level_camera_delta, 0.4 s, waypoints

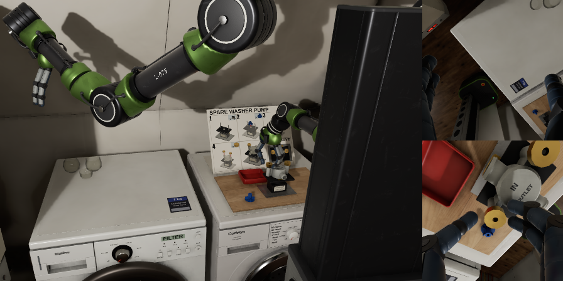R 257 636 1254, 4 100 -3, 82 -5 -58, 36, tips 0 -27 145, 12 26 147, -12 26 147. L -464 305 1036, -3 99 10, 45 -7 89, 126, tips 0 75 145, 12 -74 147, -12 -74 147. Base. Camera 772, 1 40 92, 100 -3 0

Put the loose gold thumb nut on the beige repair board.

R500500500500500500484t500509501i500491500m500491500 L500500500 B500500500
